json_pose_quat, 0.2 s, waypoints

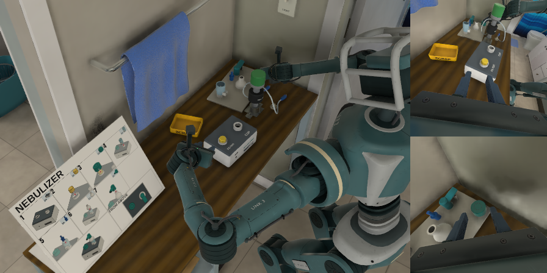R 659 -184 55, 74 -28 -61, -35 -94 0, 51. L 406 304 134, 41 -74 -54, -87 -49 1, 34. Base. Camera -343 854 1196, 55 -40 -74, -58 -81 1
{"right": {"position": [0.659, -0.184, 0.055], "rotation": [0.078, 0.883, -0.162, 0.433], "gripper": 0.051}, "left": {"position": [0.406, 0.304, 0.134], "rotation": [0.245, 0.758, -0.441, 0.413], "gripper": 0.034}, "base": [0.000, 0.000, 0.000]}

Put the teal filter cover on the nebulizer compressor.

{"right": {"position": [0.679, -0.190, 0.038], "rotation": [0.077, 0.883, -0.160, 0.434]}}
